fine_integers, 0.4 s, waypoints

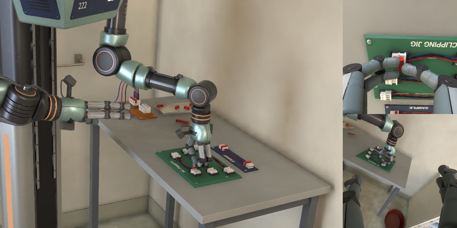R 246 -134 279, 47 83 -29, 84 -32 45, 126, tips 0 -75 146, 12 74 147, -12 74 147. L 362 203 37, 0 0 -100, -79 62 0, 3, tips 0 12 130, 12 -8 131, -12 -8 131. Base. Camera 867 -1174 736, -38 86 -34, 90 42 6
24612,-13400,27944,-16392,-15913,-16295,12610,0,-7490,14558,1152,7365,14673,-1151,7365,14673,36208,20344,3714,-13762,28225,-13,274,0,1154,13040,1151,-833,13087,-1152,-827,13114,0,0,0

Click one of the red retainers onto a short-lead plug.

24573,-13336,27963,-16394,-15920,-16292,12610,0,-7487,14560,1151,7360,14675,-1151,7360,14675,36090,20405,3418,-13768,28207,-18,8,0,59,12249,1151,-66,12684,-1152,42,12612,-30,-38,-1
